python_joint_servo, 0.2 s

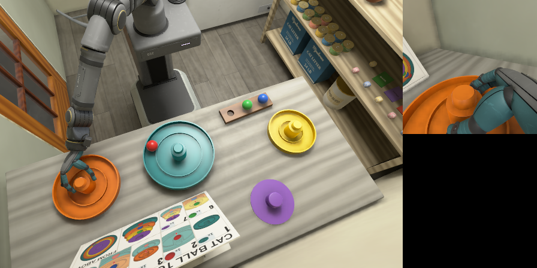R joints 34 64 -10 65 -52 -13 118, 619 -402 842, 73 16 -66, 22 -98 0, 55, tips 12 5 105, 18 72 106, 3 73 105. Torso joints 521. Base. Camera 889 -119 1598, -36 17 -92, 37 93 3
arm.servo_j([0.598, 1.125, -0.179, 1.134, -0.905, -0.225, 2.051])
arm.gripper.move(0.055)
arm.move_thumb(0.012, 0.005, 0.105)
arm.move_index(0.018, 0.072, 0.106)
arm.move_middle(0.003, 0.073, 0.105)
torso.move(0.521)
base.move(0.000, 0.000, 0.000)

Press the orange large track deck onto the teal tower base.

arm.gripper.move(0.033)
arm.move_thumb(0.012, 0.015, 0.105)
arm.move_index(0.018, 0.061, 0.106)
arm.move_middle(0.003, 0.061, 0.105)
